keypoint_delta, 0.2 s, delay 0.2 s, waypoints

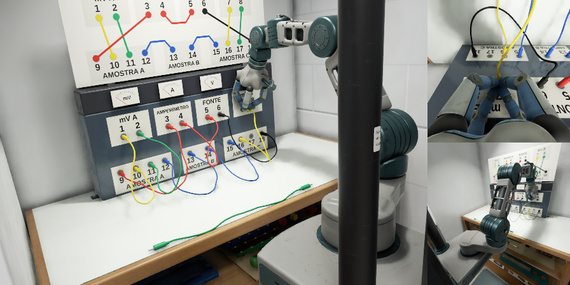R 92 238 1249, -25 88 41, -93 -34 16, 3, tips 0 -13 157, 13 0 157, 0 9 155, -8 0 155. Base. Camera 441, -3 28 96, 99 10 0

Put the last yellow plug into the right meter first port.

R500503500488491513497492511t500524484i466500474m500470477r529500476 B500500500
